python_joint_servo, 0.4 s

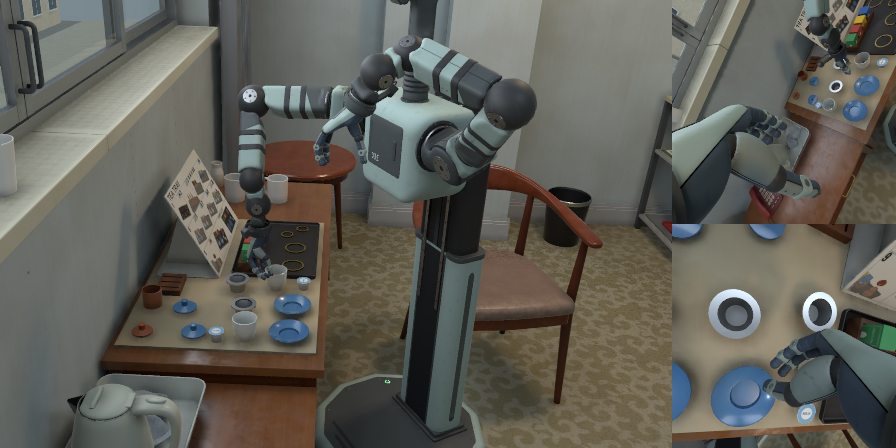R joints 94 41 34 109 37 9 37, 338 -228 731, -28 58 -76, 27 -71 -64, 13, tips 13 26 104, 20 52 105, 5 52 105, -8 34 55. L joints 158 53 74 127 67 -42 -51, 333 158 1200, -12 13 -98, -64 75 18, 70, tips 13 2 105, 17 -81 105, 3 -81 105, -11 -81 102. Torso joints 756. Base. Camera 1013 1326 1678, -45 -79 -42, -88 48 4
right.servo_j([1.632, 0.724, 0.595, 1.907, 0.653, 0.158, 0.648])
right.gripper.move(0.013)
right.move_thumb(0.013, 0.026, 0.104)
right.move_index(0.020, 0.052, 0.105)
right.move_middle(0.005, 0.052, 0.105)
right.move_ring(-0.008, 0.034, 0.055)
left.servo_j([2.749, 0.922, 1.287, 2.213, 1.176, -0.732, -0.892])
left.gripper.move(0.070)
left.move_thumb(0.013, 0.002, 0.105)
left.move_index(0.017, -0.081, 0.105)
left.move_middle(0.003, -0.081, 0.105)
left.move_ring(-0.011, -0.081, 0.102)
torso.move(0.756)
base.move(0.000, 0.000, 0.000)

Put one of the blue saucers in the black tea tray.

right.servo_j([1.423, 0.556, 0.713, 1.693, 0.517, 0.093, 0.785])
right.move_ring(-0.008, 0.034, 0.056)
left.gripper.move(0.071)
left.move_thumb(0.012, 0.003, 0.105)
left.move_middle(0.004, -0.081, 0.105)
left.move_ring(-0.010, -0.081, 0.102)
